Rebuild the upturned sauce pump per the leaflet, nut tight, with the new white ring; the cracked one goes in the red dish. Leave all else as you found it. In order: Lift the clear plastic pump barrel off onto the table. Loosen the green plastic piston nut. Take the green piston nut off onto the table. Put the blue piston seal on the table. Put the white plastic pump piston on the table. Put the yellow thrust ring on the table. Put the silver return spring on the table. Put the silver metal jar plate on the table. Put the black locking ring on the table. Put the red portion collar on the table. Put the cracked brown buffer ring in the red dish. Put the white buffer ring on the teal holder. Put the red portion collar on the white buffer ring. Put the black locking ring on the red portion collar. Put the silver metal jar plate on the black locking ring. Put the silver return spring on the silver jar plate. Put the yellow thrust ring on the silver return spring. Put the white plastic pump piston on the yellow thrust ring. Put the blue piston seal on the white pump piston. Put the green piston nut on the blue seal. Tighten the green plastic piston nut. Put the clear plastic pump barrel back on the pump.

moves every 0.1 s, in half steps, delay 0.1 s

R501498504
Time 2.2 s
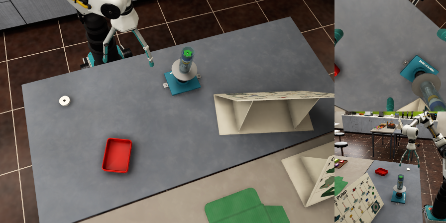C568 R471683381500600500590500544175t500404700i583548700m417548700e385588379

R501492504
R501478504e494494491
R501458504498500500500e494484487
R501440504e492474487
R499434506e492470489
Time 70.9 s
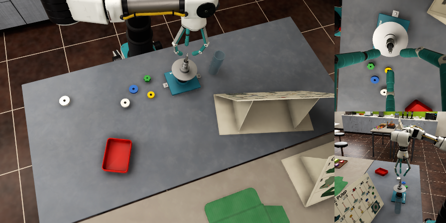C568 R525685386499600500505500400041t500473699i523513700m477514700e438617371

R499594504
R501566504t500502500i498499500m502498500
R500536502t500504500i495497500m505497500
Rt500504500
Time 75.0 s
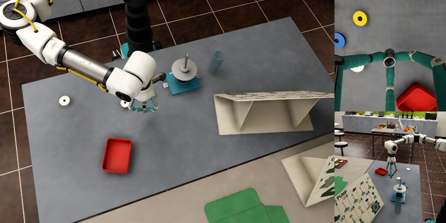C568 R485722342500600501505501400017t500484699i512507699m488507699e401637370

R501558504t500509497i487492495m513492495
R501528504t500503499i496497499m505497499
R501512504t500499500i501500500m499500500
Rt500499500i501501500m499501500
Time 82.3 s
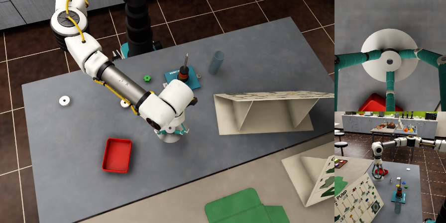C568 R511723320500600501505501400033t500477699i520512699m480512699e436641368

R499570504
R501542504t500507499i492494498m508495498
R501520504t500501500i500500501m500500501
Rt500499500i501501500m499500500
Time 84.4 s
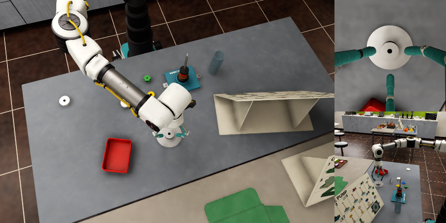C568 R511723320500600500505500400058t500465699i530518699m469518699e435642368

R508362531
R510364545t500499500i500500499
R513374565
R518386580
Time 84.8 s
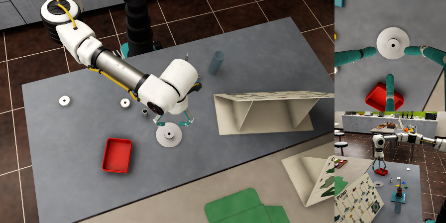C568 R512700325500600500505500400058t500465699i530518699m469517699e433631368

R522404600
R526420613e491456508
R528440625e493464507
R529454631e501466508
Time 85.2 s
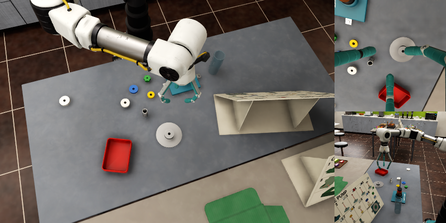C568 R516683344500600500505499400058t500464699i530518699m469517699e431620369

R530470635e505482505
R530480637e511486504
R531488641e521488504
R530496637
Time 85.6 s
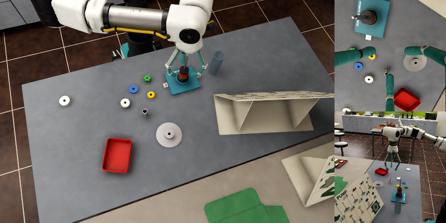C568 R520679364500600499505499400058t500464699i530518699m469517699e432617370

R527510619
R521528596
R513562563
R506594533
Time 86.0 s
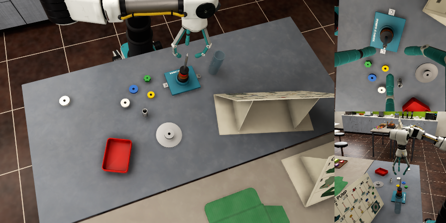C568 R525682384500600500505500400058t500464699i530518699m469517699e437615371

R502620512
R501630504
R501630504e498560490
R501618504e503554493
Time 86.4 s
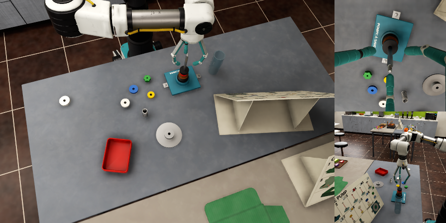C568 R525702386500600500505500400058t500464699i530518699m469517699e438625369

R501590504e501542496
R501562504t500503500i498499500m502499500e499538496
R500532502t500508500i494496500m507496500e500524498
R500516502t500512500i490494500m510495500e498512498
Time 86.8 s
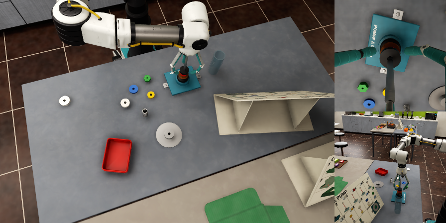C568 R525718386500600500505500400052t500468699i528516699m472516699e439634368

Rt500512500i490494500m510495500
Rt500501500i496497500m504498500
Rt500504499i495497499m505497499
Rt500509497i490494497m510494497
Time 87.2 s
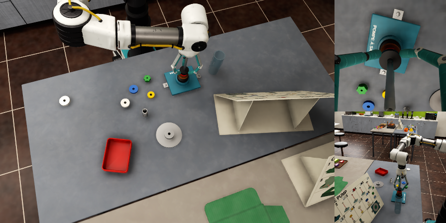C568 R525719386500600500505500400036t500475700i522512699m479512700e439634368

Rt500513496i486492495m514492495
Rt500509497i489494496m511494496
R500484502t500508498m509493497
R500462502i490493497
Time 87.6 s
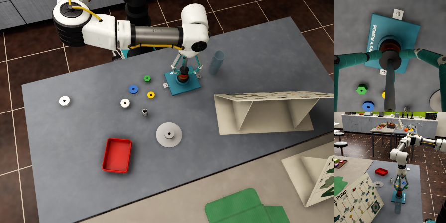C568 R525719386500600500505500400033t500477699i520512699m481512699e439634368

R500428502
R501398504
R501376504
R501368504
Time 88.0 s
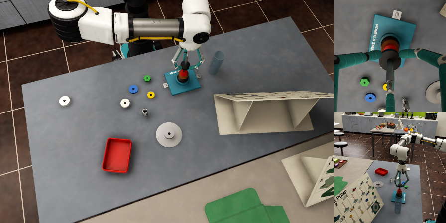C568 R525706386500600500505500400033t500477699i520512699m480511699e438629369

R500370500
R497378496
R488400480e485456509
R478432453e468470504
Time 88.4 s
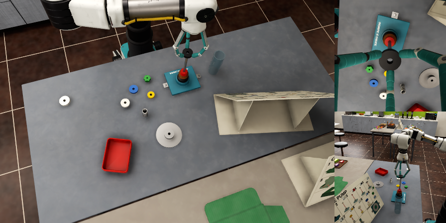C568 R525685385500600500505500400033t500477699i520512699m480512699e437619370

R464464423
R452488401
R448512391
R447534394
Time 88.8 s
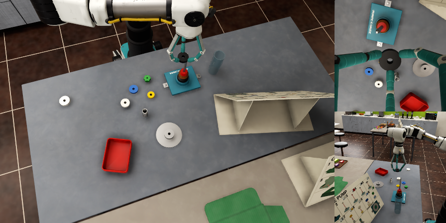C568 R518679372500600501505501400033t500477699i520512699m480512699e431616371

R455562404
R462584421
R471606440
R480618457
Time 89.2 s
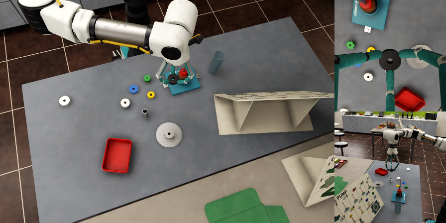C568 R511690356500600501505501400033t500477699i520512699m480512699e423622369

R485624470e486558492
R491628483e493554495
R495630493e497556496
R498628498e502562498
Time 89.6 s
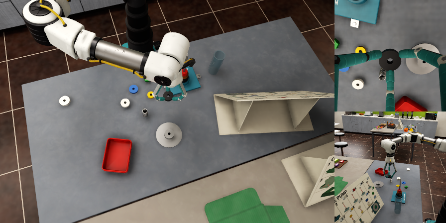C568 R508712350500600501505501400033t500477699i520512699m480512699e421632367

R500626502t500509498i490492497m510492497e504564497
R500616502t500508498i491493497m509492497
R500594502
R501564504
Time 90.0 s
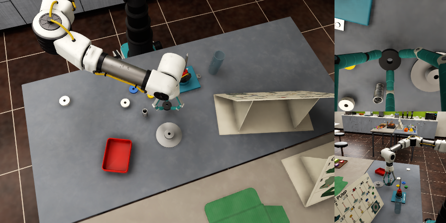C568 R508733349500600501505501400033t500477699i520511699m480511699e422642367

R501538504t500504499i495497499m504497499
Rt500501500i500500501m500501500
R500506502t500499500i501500500m499501500
Rt500498500i501500500m499500500
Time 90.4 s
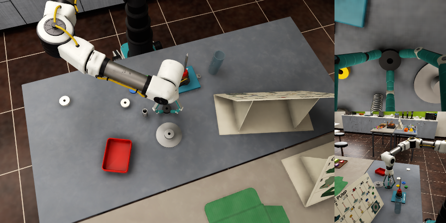C568 R508740350500600500505500400036t500476699i521512700m479512699e423647367

Rt500498500i502501500m498500500
Rt500497500i503501500m498501500
Rt500492500i509505500m491505500
Rt500492500i511507500m491505500
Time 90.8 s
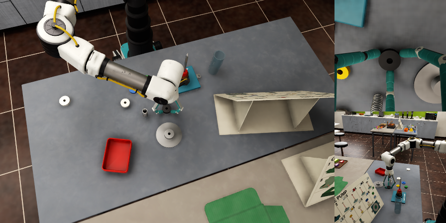C568 R508740349500600500505500400041t500472699i523513699m477513699e423647367

Rt500494500i510506500m492505500
Ri506504500m495503500
R500482502i501501500
R500458502i497499500
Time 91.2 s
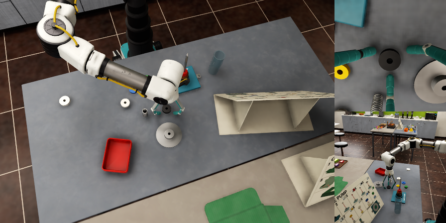C568 R508740350500600500505500400062t500465699i534520699m468518699e423647367

R502422502i496498500m501500500
R501392504i500500501m500500501
R503372504t500504500i497498500m504498500
R503364506i496497500
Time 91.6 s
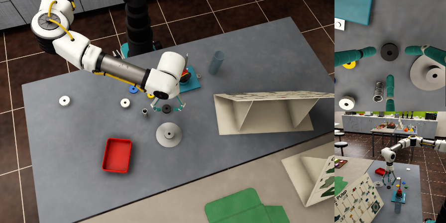C568 R508727349500600500505500400060t500465699i532519700m467519700e422642367

R504362510t500504500m504497500
R507362515t500501500i498499500m502499500e501434506
R510364525t500506499i493496499m508496499
R516366536t500501500i498499500m502499500
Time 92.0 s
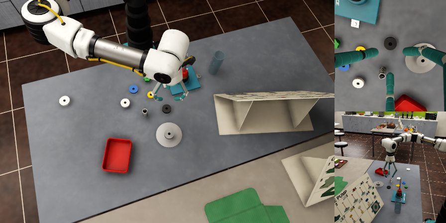C568 R508704351500600500505500400050t500469699i528516699m472516699e421631368

R526378554t500504499i495497499m505497499
R533392571t500497501i502501501m498501501
R543418592
R552444609
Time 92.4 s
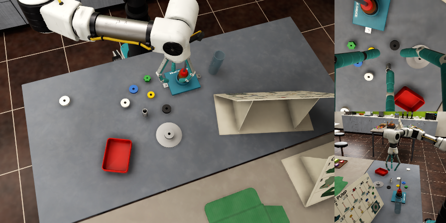C568 R513684360500600500505500400044t500471699i524514699m476514699e424621369

R555472616i501501500
R557488618e556482508
R546514600
R533540573
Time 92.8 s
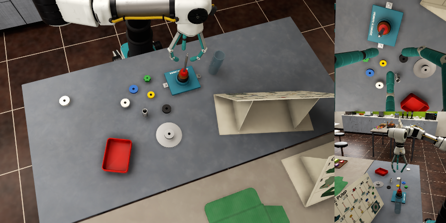C568 R522679379500600500505500400047t500470700i526515700m474515700e433616371

R518574544
R510604521
R503624508
R501632504
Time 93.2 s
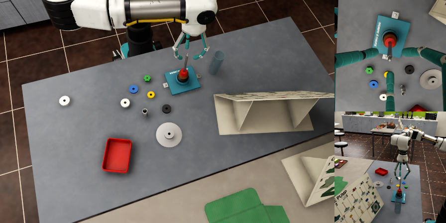C568 R525692386500600500505500400047t500470700i526515700m474515700e438620370

R499628504e503562491
R501620504
R501598504
R500572502t500501500i499499500m501499500
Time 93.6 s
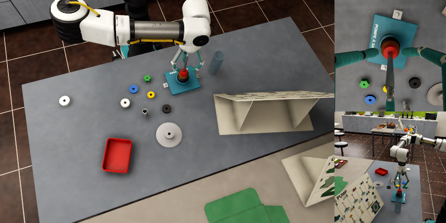C568 R525716386499600500505501400047t500470700i526515700m474515700e439633368

R500540502t500507500i494497500m506497500
R500520502t500512500i490494500m510494500
R501506504t500512500i489494500m511494500
Rt500502499i497498499m503498499
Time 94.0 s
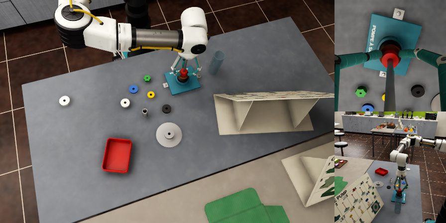C568 R525722386500600500505500400029t500479700i519511700m482511700e439636368

Rt500506498i492495497m508495497
Rt500511496i486491494m514492494
Rt500515496i483490494m517490494
hold
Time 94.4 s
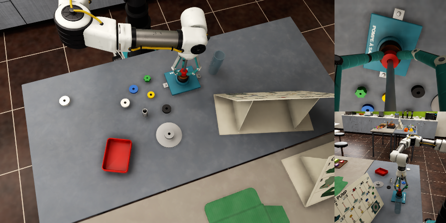C568 R525722386500600500505500400024t500482699i516509699m485509699e439636368

R500492502t500513496m515490494
R502470502i484490494
R502440502
R500404502
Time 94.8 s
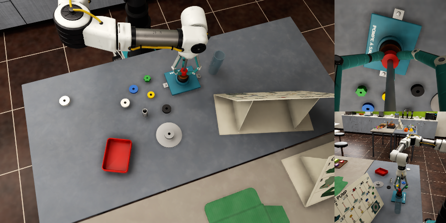C568 R525720386500600500505500400023t500482699i516510699m485510699e439635368

R501380504
R501366504
R501362504e496432511
R500364502e494428513
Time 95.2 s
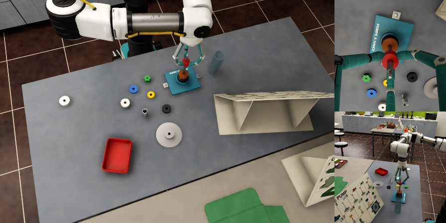C568 R525700386500600500505500400023t500482699i516510699m485509699e438627369

R503372495e500438514
R506398475
R509430448
R515464412
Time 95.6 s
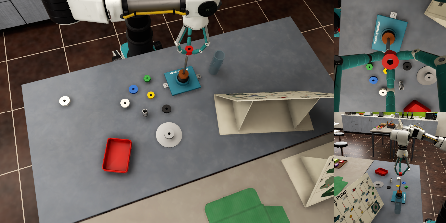C568 R526680384500600500505500400023t500482699i516510699m485509699e438616371

R519488387i484489494m515489494
R521516377
R522540380
R518570395
